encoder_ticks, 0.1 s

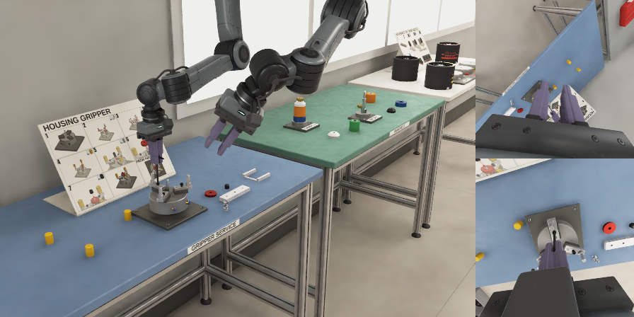R joints 2 -10 16 87 68 -79 29, 363 -338 167, 0 0 -100, -93 37 0, 4. L joints 53 -10 12 26 -52 -65 -110, 651 -19 346, 5 -57 -82, 32 -77 55, 22. Torso joints 782. Base. Camera 1638 402 727, -87 -33 -36, -35 94 -1
2070,1932,2228,3037,2820,1149,2374,4,2650,1931,2181,2342,1454,1303,802,22,782,0,0,2048

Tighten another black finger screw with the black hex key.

2079,1922,2242,3032,2834,1162,2661,4,2650,1931,2181,2343,1453,1302,804,23,781,0,0,2048
